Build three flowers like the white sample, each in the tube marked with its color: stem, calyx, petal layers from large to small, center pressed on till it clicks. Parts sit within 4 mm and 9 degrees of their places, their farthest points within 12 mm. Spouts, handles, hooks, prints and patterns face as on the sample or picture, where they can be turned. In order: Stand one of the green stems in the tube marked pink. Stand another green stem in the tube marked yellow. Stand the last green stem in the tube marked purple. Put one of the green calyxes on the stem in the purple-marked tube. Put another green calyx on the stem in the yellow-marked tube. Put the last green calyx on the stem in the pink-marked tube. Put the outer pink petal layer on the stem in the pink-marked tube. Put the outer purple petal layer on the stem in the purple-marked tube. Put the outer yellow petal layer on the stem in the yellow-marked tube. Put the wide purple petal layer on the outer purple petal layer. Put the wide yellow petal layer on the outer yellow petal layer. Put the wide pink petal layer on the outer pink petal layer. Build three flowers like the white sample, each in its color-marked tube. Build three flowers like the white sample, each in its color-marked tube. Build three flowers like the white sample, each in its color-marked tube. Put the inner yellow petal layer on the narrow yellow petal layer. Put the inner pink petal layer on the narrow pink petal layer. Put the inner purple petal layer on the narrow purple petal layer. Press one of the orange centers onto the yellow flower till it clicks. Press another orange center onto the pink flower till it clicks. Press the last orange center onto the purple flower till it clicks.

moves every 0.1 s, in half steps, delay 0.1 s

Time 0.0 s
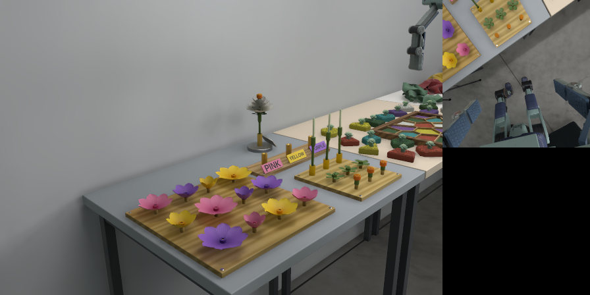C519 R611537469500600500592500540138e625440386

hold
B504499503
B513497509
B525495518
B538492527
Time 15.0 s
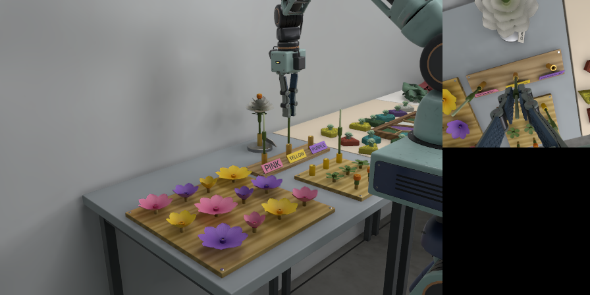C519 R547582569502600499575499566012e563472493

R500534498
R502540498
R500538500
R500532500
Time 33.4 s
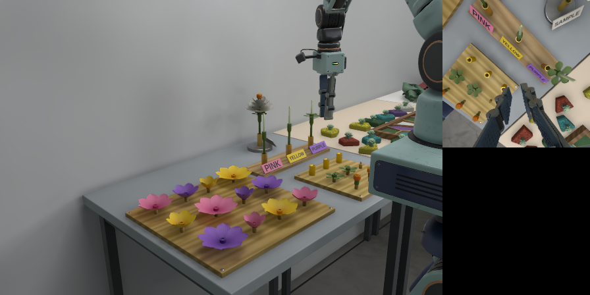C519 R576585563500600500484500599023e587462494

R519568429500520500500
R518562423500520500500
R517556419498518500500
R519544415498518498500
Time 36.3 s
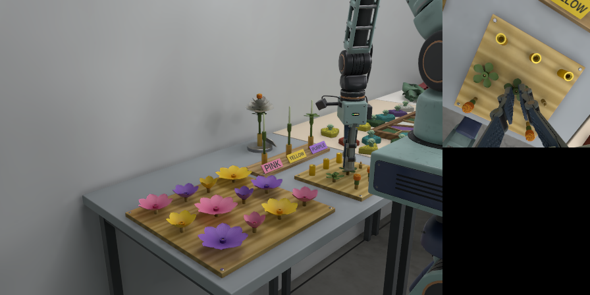C519 R584612530500600500508500600013e587462494

R500498500
R500494500
R500482500
R500466500
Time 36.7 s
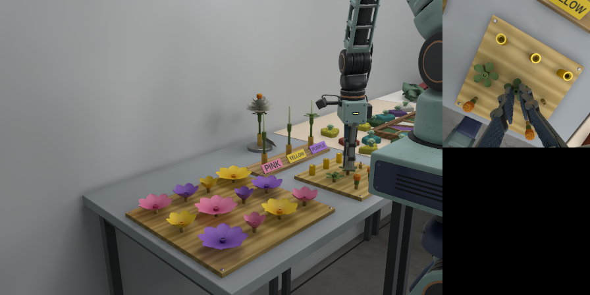C519 R584610530500600500508500600013e587460492

R493450507500498500500
R477436521500492500500
R463430537500482500500
R452432547500472500500
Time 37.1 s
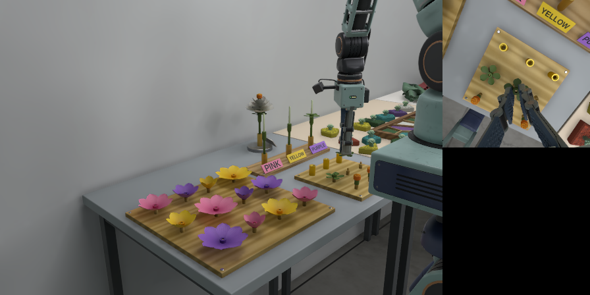C519 R581598533500600500504500600013e587456486

R446438552498468500500e486496486
R445442554500466500500
R441442556500466500500
R439444557500466500500
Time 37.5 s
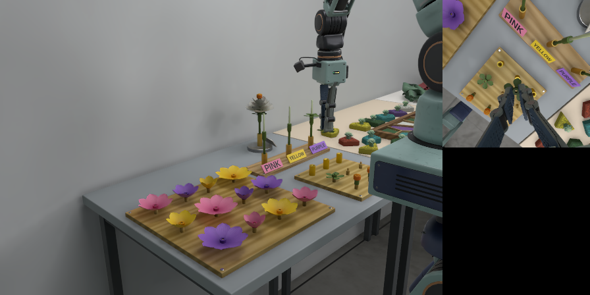C519 R569584544500600500479500598013e585454482

R441448556500466500500
R441450556500468500500
R450458547500476502500
R464470533500488502500
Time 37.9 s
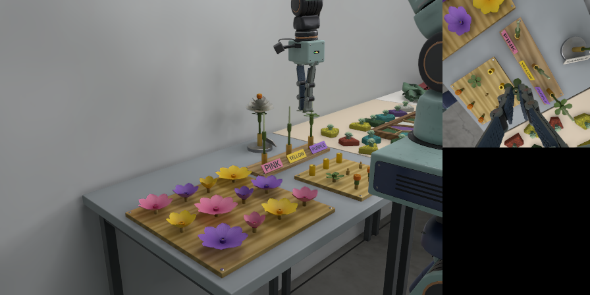C519 R556573556501600499456501590013e582457485

R480484519
hold
R498500502502500500500
hold
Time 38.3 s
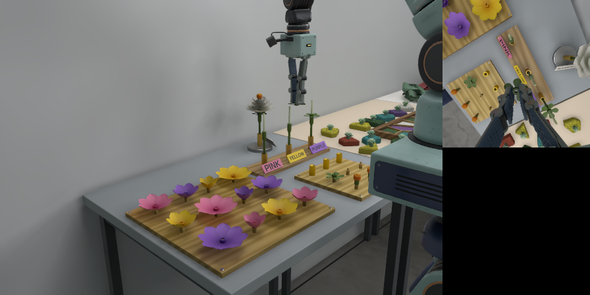C519 R552570559500600500453500588013e581459487

hold
R496500513
R491502525
R486504534
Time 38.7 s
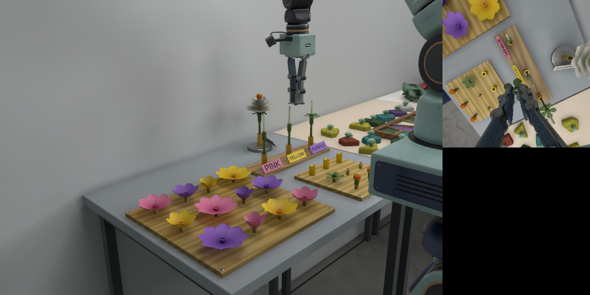C519 R551569561500600500453500588013e580459488

R485506536
R486506532
R491510523
R496512513
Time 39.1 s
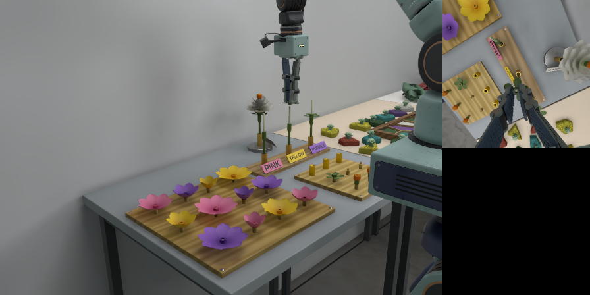C519 R548571568500600500453500588013e578465493

R499514504
R500516500
R500520500
R500526500
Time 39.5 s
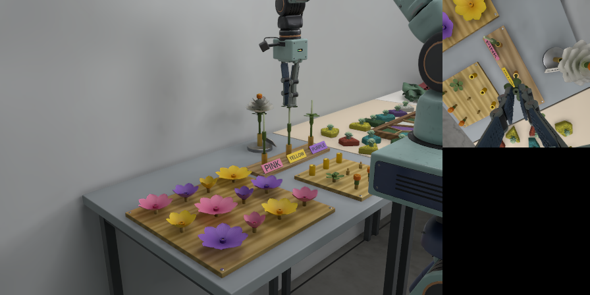C519 R548574569500600500453500588013e577467495

R500530500
R500532500
R500532500
R500534500
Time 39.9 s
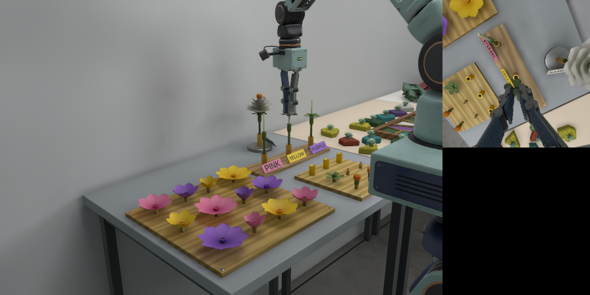C519 R548582569500600500453500588013e576470498

R500530500
R500524500
R500516500
R500508500
